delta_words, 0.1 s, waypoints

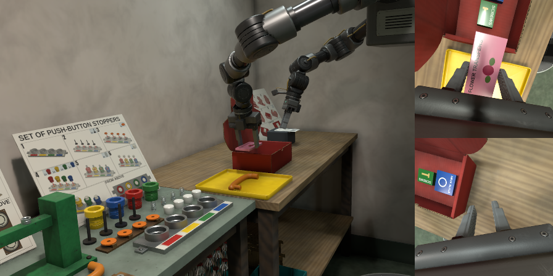R 328 284 1737, -35 93 -9, 1 10 99, 30. L 138 291 1415, 14 96 24, 86 0 -50, 54. Base. Camera 1160, -1 18 98, 100 5 0

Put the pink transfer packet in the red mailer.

R right 0 L right 42 up 3 away 86 cw 1 close 4 B500500500
